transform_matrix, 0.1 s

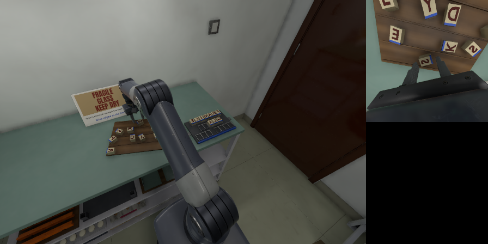R 669 90 911, 0 0 -100, -18 98 0, 46. Base. Head -26 47. Camera 13 118 1522, 61 -31 -73, -45 -90 0
matrix: -0.984 -0.180 0.001 0.669 -0.180 0.984 0.000 0.090 -0.001 0.000 -1.000 0.911; gripper: 0.046
base: 0.000 0.000 0.000
head: -0.462 0.815

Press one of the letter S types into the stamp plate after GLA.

matrix: -0.984 -0.180 0.001 0.668 -0.180 0.984 0.000 0.088 -0.001 0.000 -1.000 0.911
head: -0.459 0.815
